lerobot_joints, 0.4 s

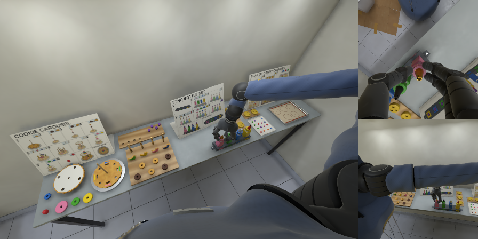R joints 84 68 -112 123 -67 -16 92, 530 -411 115, 0 1 -100, 65 76 0, 23, tips 0 -24 176, 15 19 177, -15 25 179. Torso joints 873. Base. Head -15 50. Camera 136 -19 884, 61 -17 -77, -26 -97 0
{"j1.pos": 83.9, "j2.pos": 68.4, "j3.pos": -111.9, "j4.pos": 122.7, "j5.pos": -67.1, "j6.pos": -16.4, "j7.pos": 91.8, "grip.pos": 15, "thumb_x.pos": 0.0, "thumb_y.pos": -23.6, "thumb_z.pos": 175.8, "index_x.pos": 15.2, "index_y.pos": 18.8, "index_z.pos": 176.8, "middle_x.pos": -15.2, "middle_y.pos": 25.2, "middle_z.pos": 178.6, "t1.pos": 873.1, "forward.pos": 0.0, "left.pos": 0.0, "turn_left.pos": 0.0, "pan.pos": -14.9, "tilt.pos": 50.1}

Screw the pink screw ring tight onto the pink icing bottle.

{"j1.pos": 83.9, "j2.pos": 68.4, "j3.pos": -111.8, "j4.pos": 122.5, "j5.pos": -67.0, "j6.pos": -16.5, "j7.pos": 92.0, "grip.pos": 20, "thumb_x.pos": 0.0, "thumb_y.pos": -28.5, "thumb_z.pos": 176.3, "index_x.pos": 15.2, "index_y.pos": 23.4, "index_z.pos": 177.3, "middle_x.pos": -15.2, "middle_y.pos": 29.3, "middle_z.pos": 178.8, "t1.pos": 873.0, "forward.pos": 0.2, "left.pos": 0.0, "turn_left.pos": 0.0, "pan.pos": -14.7, "tilt.pos": 50.1}
